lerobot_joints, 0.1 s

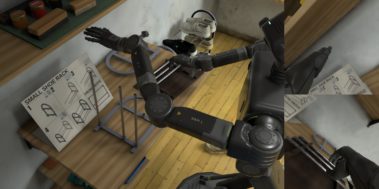R joints -21 61 -8 110 -18 -39 82, 419 -463 79, 43 -18 -88, 86 -22 46, 22, tips 15 28 125, 21 65 126, 4 65 125, -12 65 122, -28 67 109. L joints 85 -7 -73 54 20 -52 57, 687 -152 387, 54 -15 -83, -80 24 -56, 30, tips 55 -104 75, 27 -144 96, 5 -154 102, -18 -145 98, -39 -120 89. Torso joints 381. Base. Camera 195 765 1170, 22 -65 -73, -95 -32 0
{"right_j1.pos": -21.5, "right_j2.pos": 61.3, "right_j3.pos": -7.8, "right_j4.pos": 110.0, "right_j5.pos": -18.3, "right_j6.pos": -38.5, "right_j7.pos": 81.9, "right_grip.pos": 22, "right_thumb_x.pos": 14.9, "right_thumb_y.pos": 28.4, "right_thumb_z.pos": 124.5, "right_index_x.pos": 21.2, "right_index_y.pos": 65.0, "right_index_z.pos": 125.7, "right_middle_x.pos": 4.2, "right_middle_y.pos": 64.9, "right_middle_z.pos": 125.2, "right_ring_x.pos": -12.1, "right_ring_y.pos": 65.0, "right_ring_z.pos": 121.9, "right_little_x.pos": -27.5, "right_little_y.pos": 67.0, "right_little_z.pos": 109.2, "left_j1.pos": 84.8, "left_j2.pos": -6.9, "left_j3.pos": -72.7, "left_j4.pos": 54.5, "left_j5.pos": 20.3, "left_j6.pos": -52.2, "left_j7.pos": 57.4, "left_grip.pos": 31, "left_thumb_x.pos": 55.4, "left_thumb_y.pos": -103.8, "left_thumb_z.pos": 74.7, "left_index_x.pos": 26.6, "left_index_y.pos": -143.7, "left_index_z.pos": 96.4, "left_middle_x.pos": 4.8, "left_middle_y.pos": -153.7, "left_middle_z.pos": 101.8, "left_ring_x.pos": -17.7, "left_ring_y.pos": -144.8, "left_ring_z.pos": 97.7, "left_little_x.pos": -39.3, "left_little_y.pos": -120.2, "left_little_z.pos": 88.7, "t1.pos": 380.6, "forward.pos": 0.0, "left.pos": 0.0, "turn_left.pos": 0.0}

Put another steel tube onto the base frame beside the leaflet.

{"right_j1.pos": -19.6, "right_j2.pos": 58.9, "right_j3.pos": -9.3, "right_j4.pos": 107.3, "right_j5.pos": -20.2, "right_j6.pos": -37.3, "right_j7.pos": 81.2, "right_grip.pos": 22, "right_thumb_x.pos": 15.0, "right_thumb_y.pos": 28.1, "right_thumb_z.pos": 124.6, "right_index_x.pos": 21.3, "right_index_y.pos": 65.3, "right_index_z.pos": 125.7, "right_middle_x.pos": 3.7, "right_middle_y.pos": 64.9, "right_middle_z.pos": 125.2, "right_ring_x.pos": -12.1, "right_ring_y.pos": 65.2, "right_ring_z.pos": 121.4, "right_little_x.pos": -27.6, "right_little_y.pos": 67.8, "right_little_z.pos": 109.2, "left_j1.pos": 84.8, "left_j2.pos": -6.9, "left_j3.pos": -72.7, "left_j4.pos": 54.5, "left_j5.pos": 20.3, "left_j6.pos": -52.2, "left_j7.pos": 57.4, "left_grip.pos": 31, "left_thumb_x.pos": 55.5, "left_thumb_y.pos": -103.7, "left_thumb_z.pos": 74.7, "left_index_x.pos": 26.6, "left_index_y.pos": -143.7, "left_index_z.pos": 96.3, "left_middle_x.pos": 4.5, "left_middle_y.pos": -153.9, "left_middle_z.pos": 101.7, "left_ring_x.pos": -17.8, "left_ring_y.pos": -144.8, "left_ring_z.pos": 97.7, "left_little_x.pos": -39.8, "left_little_y.pos": -122.5, "left_little_z.pos": 85.5, "t1.pos": 380.8, "forward.pos": 0.0, "left.pos": 0.0, "turn_left.pos": 0.0}
